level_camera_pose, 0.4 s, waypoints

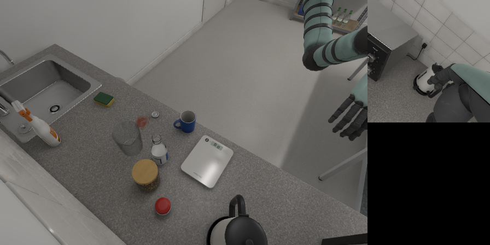R 474 435 315, 0 100 0, -57 0 -82, 96, tips 15 -12 123, 26 105 124, 5 106 125, -16 106 122, -40 102 103. Base. Camera 1758, 1 82 57, 100 -1 0
R618609329500600500443500418096t500500500i500500500m500500500r500500500l500500500 B500500500

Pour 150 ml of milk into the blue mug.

B505490500
